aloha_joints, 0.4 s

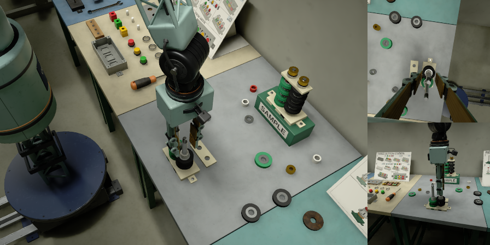R joints 54 42 118 0 19 -144, 425 -550 139, 0 -1 -100, -100 0 0, 48. Torso joints 227. Camera 159 -1014 970, 29 52 -81, 87 -49 0
[0.947, 0.740, 2.054, -0.005, 0.339, -2.516, 0.27, 0.227]

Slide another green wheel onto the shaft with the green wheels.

[0.915, 0.624, 2.058, -0.004, 0.457, -2.486, 0.40, 0.227]
